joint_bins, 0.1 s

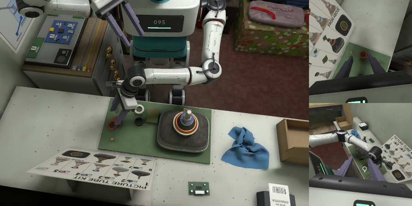R joints 132 54 -65 125 -58 83 39, 309 -89 415, 45 50 -74, 74 -67 0, 60. L joints 80 -4 -73 79 -113 78 12, 492 -187 123, 24 -42 -88, -91 -41 -6, 60. Torso joints 297. Base. Camera 866 11 1017, -44 -3 -90, -3 100 -1

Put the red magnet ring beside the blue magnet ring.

128 128 128 128 128 128 128 119 126 121 125 118 127 124 123 120 128 128 128 128
